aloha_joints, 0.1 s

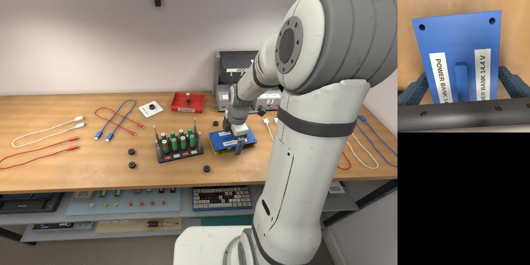R joints -1 15 125 0 39 78, 469 9 13, 1 0 -100, -97 -24 -1, 110. Torso joints 372. Base. Camera 2 149 582, 67 -1 -74, -1 -100 0
[-0.022, 0.270, 2.181, -0.002, 0.686, 1.354, 1.00, 0.372, 0.000, 0.000, 0.000]

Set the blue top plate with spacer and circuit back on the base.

[-0.022, 0.269, 2.182, -0.002, 0.685, 1.354, 0.75, 0.372, 0.000, 0.000, 0.000]
